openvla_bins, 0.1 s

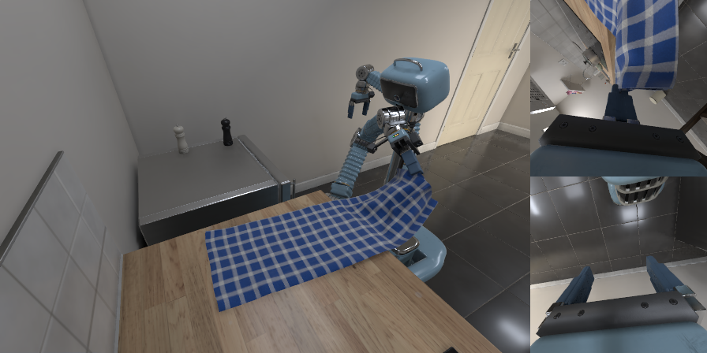R 523 -352 1359, 4 84 55, -91 25 -33, 94. L 428 -16 682, 2 82 -57, 73 37 57, 2. Camera 1405, -4 -83 -55

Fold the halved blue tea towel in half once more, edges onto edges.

128 128 128 128 128 128 255 113 129 116 133 130 136 1
